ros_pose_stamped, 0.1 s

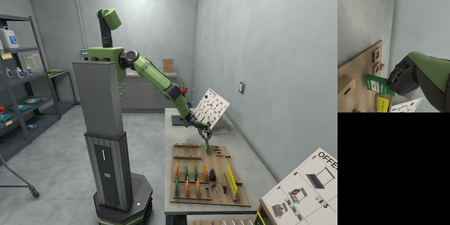R 14 -684 949, -82 -34 -46, 37 -93 4, 0, tips 15 40 124, 23 53 125, 6 52 125, -10 43 56. Base. Camera -981 -671 1579, 88 22 -42, 25 -97 1
pose: {position: {x: 0.0136, y: -0.6835, z: 0.9494}, orientation: {x: 0.840, y: 0.151, z: -0.509, w: 0.112}}
gripper: {position: 0.0000}
thumb: {thumb_x: 0.0150, thumb_y: 0.0396, thumb_z: 0.1239}
index: {index_x: 0.0233, index_y: 0.0534, index_z: 0.1252}
middle: {middle_x: 0.0061, middle_y: 0.0523, middle_z: 0.1250}
ring: {ring_x: -0.0099, ring_y: 0.0434, ring_z: 0.0560}
base: {forward: 0.0000, left: 0.0000, turn_left: 0.000}

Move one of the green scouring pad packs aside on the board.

pose: {position: {x: 0.0135, y: -0.6837, z: 0.9385}, orientation: {x: 0.840, y: 0.151, z: -0.509, w: 0.112}}
thumb: {thumb_x: 0.0150, thumb_y: 0.0478, thumb_z: 0.1212}
index: {index_x: 0.0225, index_y: 0.0496, index_z: 0.1239}
middle: {middle_x: 0.0054, middle_y: 0.0474, middle_z: 0.1230}
